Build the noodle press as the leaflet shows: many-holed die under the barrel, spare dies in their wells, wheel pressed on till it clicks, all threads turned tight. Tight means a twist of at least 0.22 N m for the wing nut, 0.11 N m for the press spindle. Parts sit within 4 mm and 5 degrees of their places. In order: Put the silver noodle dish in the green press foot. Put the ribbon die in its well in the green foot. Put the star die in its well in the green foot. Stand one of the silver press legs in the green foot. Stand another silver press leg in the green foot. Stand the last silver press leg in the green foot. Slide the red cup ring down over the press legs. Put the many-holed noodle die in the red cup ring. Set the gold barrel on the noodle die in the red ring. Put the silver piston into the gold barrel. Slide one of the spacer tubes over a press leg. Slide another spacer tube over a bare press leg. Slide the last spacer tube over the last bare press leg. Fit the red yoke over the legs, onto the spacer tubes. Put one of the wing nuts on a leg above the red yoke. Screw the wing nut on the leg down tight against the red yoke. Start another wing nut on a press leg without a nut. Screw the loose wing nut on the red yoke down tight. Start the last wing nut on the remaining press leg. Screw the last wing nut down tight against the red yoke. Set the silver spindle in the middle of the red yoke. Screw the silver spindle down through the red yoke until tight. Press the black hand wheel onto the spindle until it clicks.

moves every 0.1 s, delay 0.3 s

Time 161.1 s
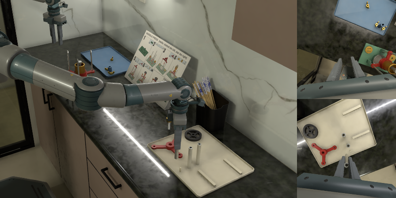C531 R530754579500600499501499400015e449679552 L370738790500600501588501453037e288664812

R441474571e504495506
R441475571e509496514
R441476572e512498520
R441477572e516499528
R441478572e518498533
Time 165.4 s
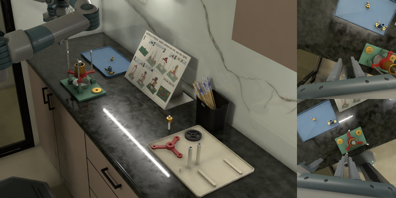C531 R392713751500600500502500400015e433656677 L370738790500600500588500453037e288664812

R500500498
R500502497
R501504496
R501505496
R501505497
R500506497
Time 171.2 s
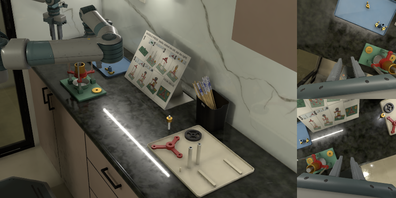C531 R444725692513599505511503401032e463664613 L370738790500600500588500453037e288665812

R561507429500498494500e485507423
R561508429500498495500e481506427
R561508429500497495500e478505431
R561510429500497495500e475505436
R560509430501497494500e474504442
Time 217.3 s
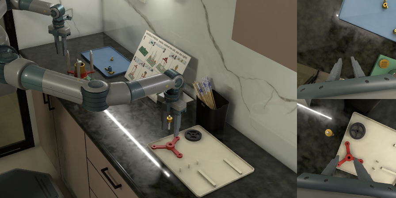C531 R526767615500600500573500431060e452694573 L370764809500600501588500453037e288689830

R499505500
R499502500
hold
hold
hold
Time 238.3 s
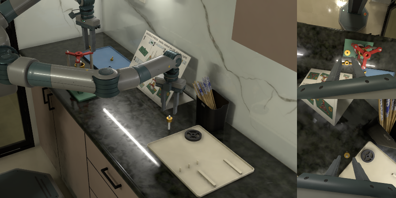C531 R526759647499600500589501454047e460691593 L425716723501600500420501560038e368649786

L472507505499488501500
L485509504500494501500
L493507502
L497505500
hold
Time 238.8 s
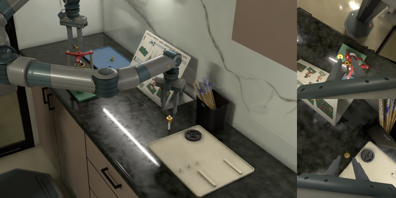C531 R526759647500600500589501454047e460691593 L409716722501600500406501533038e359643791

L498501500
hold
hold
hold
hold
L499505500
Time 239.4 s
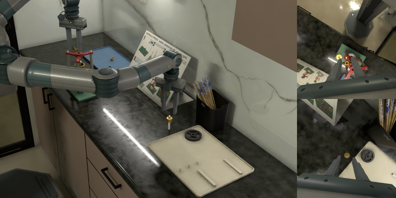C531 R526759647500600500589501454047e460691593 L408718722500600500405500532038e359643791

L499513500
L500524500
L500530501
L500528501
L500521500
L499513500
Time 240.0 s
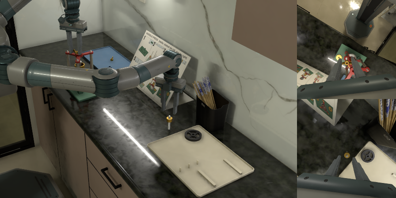C531 R526759647500600500589501454047e460691593 L408723722500600500405500532038e360645792

hold
hold
hold
L499500501
hold
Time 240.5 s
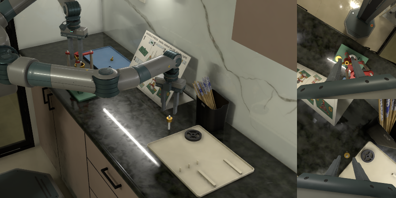C531 R526759647500600500589501454047e460691593 L409730722500600500405500532038e362650792

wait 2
L498500500500504500500
L498500501500511500500
L497500501500519500500
L497500501499524499500
L497501501499525499500
L497501501499526499500
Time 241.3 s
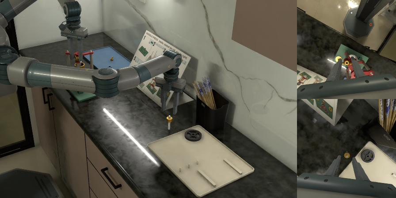C531 R526759647500600500589501454047e460691593 L409730722499600500407499538038e362650792

L497501501499526499500
L498501501499526499500
L498500502499526500500
L498500502499526500500
L498501502499526500500
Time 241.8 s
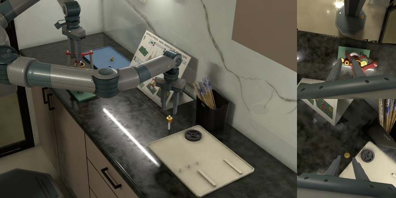C531 R526759647500600500589501454047e460691593 L408730723500600500426500567038e363654794

L498501501499526499500
L497501501499526499500
L498501502499526499500
L498500502499526500500
L498500502499526500500
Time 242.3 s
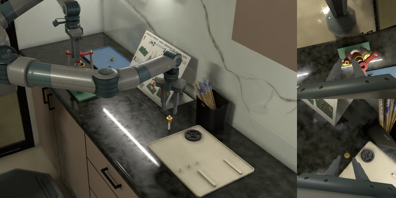C531 R526759647500600500589501454047e460691593 L408730724500600500455500589038e363657795

L498501502499526500500
L498501502499526500500
L498501502499526500500
L499500502500526500500
L499501502500526500500
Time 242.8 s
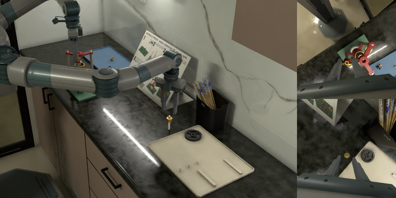C531 R526759647500600500589501454047e460691593 L407730724500600500489500599038e363660797

L499501502500526500500
L499501502499526500500
L499501502499526500500
L499501502500526500500
L499500502500526500500
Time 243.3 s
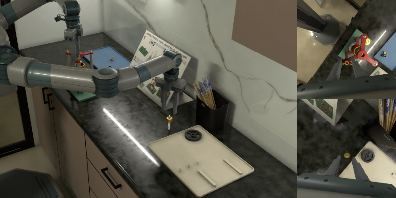C531 R526759647500600500589501454047e460691593 L407730725500600500525500597038e364664798

L499501501500526500500
L500501502500526500500
L500501502500526500500
L500501502500526500500
L500500501500525500500
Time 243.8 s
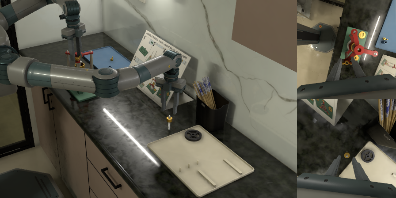C531 R526759647500600500589501454047e460691593 L408730726500600500558500581038e364667799

L500501501500525500500
L500501501500526500500
L500501501500526500500
L500501501500526500500
L500501501500526500500
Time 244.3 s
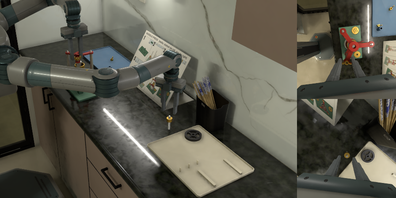C531 R526759647500600500589501454047e460691593 L408730727500600500583500556038e364670799

L501501501500526500500
L501501500500526500500
L501500500500526500500
L500501500500526500500
L500501500500522500500
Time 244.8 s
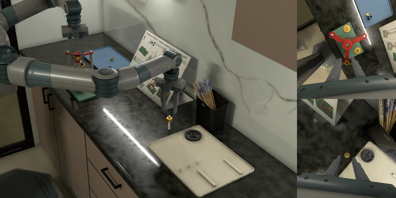C531 R526759647500600500589501454047e460691593 L409731727500600499597500523038e365673799

hold
hold
hold
hold
hold
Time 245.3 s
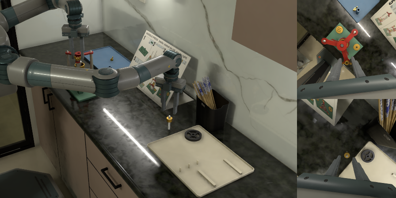C531 R526759647500600500589501454047e460691593 L410731727500600499600500494038e366675799

L499499500
hold
hold
hold
L498499500500500500511
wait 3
L498500499500493500500
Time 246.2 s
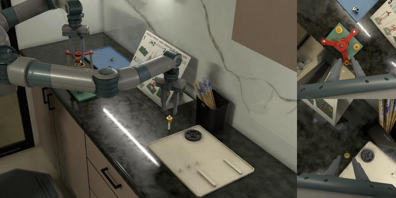C531 R526759647500600500589501454047e460691593 L410731727500600499600500493044e366675799

L498500495500475500500
L498501492500457500500
L498500493500445500500
L498500496500440500500
L498499499500438500500
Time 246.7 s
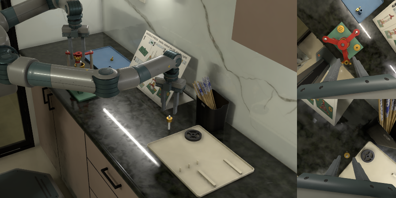C531 R526759647500600500589501454047e460691593 L410731726500600499600500507049e366675799

L498499500500438500500e497484498
L498499500500438500500
L498499500500454500460
L498499500500493500460
L499500500500533500469
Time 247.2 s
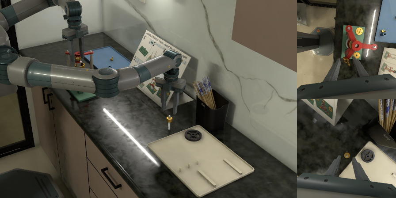C531 R526759647500600500589501454047e460691593 L410731725500600500562500579049e366670797

L499500501500561500500
L499500501500572499500
L499500500500576499500
L499500500500577499500
L498500500500577500500e505517499
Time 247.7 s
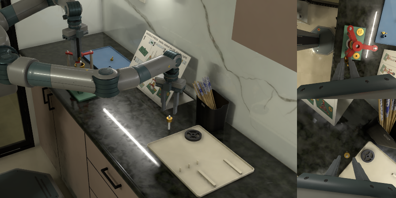C531 R526759647500600500589501454047e460691593 L410731725500600500572500569017e366669797

L498500500500576500500
L498500500500576500500
L499499500500576500500
L499499500500577500500
L499499500500577499500e504514498
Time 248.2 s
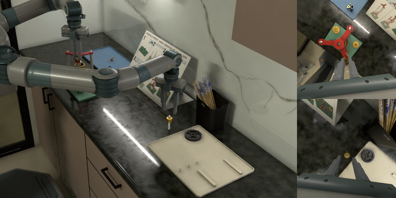C531 R526759647500600500589501454047e460691593 L410731725500600500595500470016e368676798

L499500500500577499500
L499500500500576499500
L499500500500547500500e498488500
L498499500500501500500e488454503
L498499501500459500533e484439502
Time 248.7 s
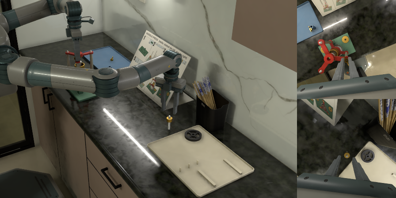C531 R526759647500600500589501454047e460691593 L410731725500600500520500402016e369682797

L498499501500435500500
L499499501500426500500
L499499501500424499500e494478498
L499499501500424499500
L498499500500424500500e495480497
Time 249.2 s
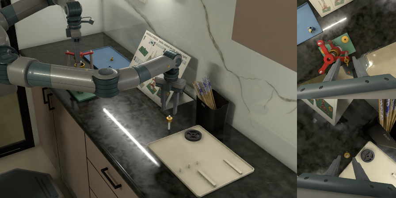C531 R526759647500600500589501454047e460691593 L409731724500600500537500407049e366668797

L498498500499424500500
L498499500499423500500
L499499501500423500500e495480495
L499499500500422500500
L499499500500421500500
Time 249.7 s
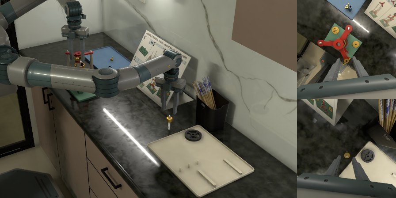C531 R526759647500600500589501454047e460691593 L409731725500600500599500487049e364659796

L498499500500420500500e495476491
L498499500500426500500
L498499500500447499500
hold
hold
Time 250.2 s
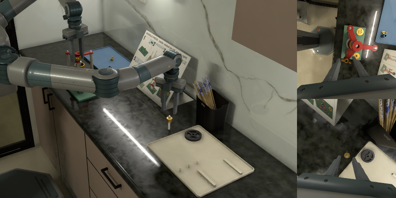C531 R526759647500600500589501454047e460691593 L410731725499600500557501582049e361651794

L499499501500497500500
hold
hold
L499499500500504500460
L498499500500525500460
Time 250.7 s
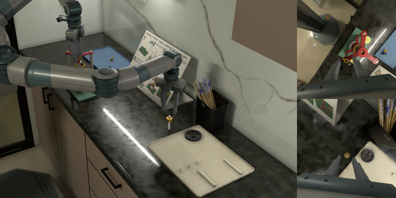C531 R526759647500600500589501454047e460691593 L410731725500600500524500597049e360646792

L498499500500549500460
L498500500500568500484e506523508
L499500501500577500500
L499500500500578500500
L499500500500578500500e507525507
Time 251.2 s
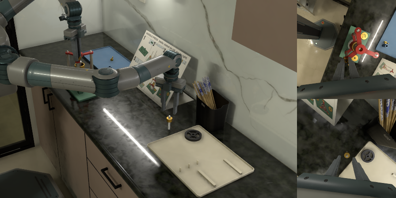C531 R526759647500600500589501454047e460691593 L409731725500600500553500585016e361648793

L499500500500577500500
L499500500500577500500
L499500500500577500500e506522504
L499500501500577500500
L499500501500576500500
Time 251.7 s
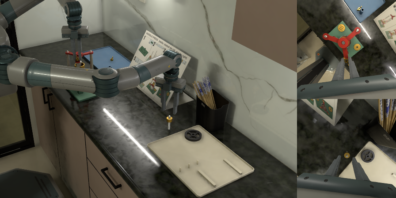C531 R526759647500600500589501454047e460691593 L410731725500600500600500493016e363657796

L498500500500576499500e505520502
L498500500500576499500
L498500500500577499500
L499500500500551500500
L499499500500506500500e501502500
